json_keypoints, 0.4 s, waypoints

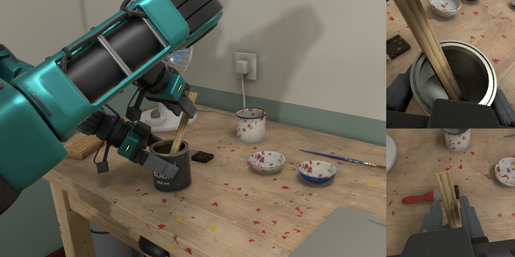R 585 19 163, 68 10 -73, 14 -99 0, 28. L 521 9 59, 58 -58 -57, -71 -71 0, 91. Camera -42 -623 467, 66 65 -37, 68 -73 -7
{"right": {"points": [504.1, 7.2, 250.6, 581.7, 43.0, 162.9, 588.7, -4.9, 162.9]}, "left": {"points": [450.9, 78.2, 127.5, 481.4, -30.4, 58.8, 559.6, 47.8, 58.8]}}

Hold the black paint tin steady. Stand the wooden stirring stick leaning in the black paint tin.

{"right": {"points": [504.8, 7.4, 256.1, 581.6, 48.8, 168.4, 590.2, -10.4, 168.4]}, "left": {"points": [450.8, 78.1, 127.5, 484.8, -27.0, 58.7, 556.0, 44.3, 58.8]}}
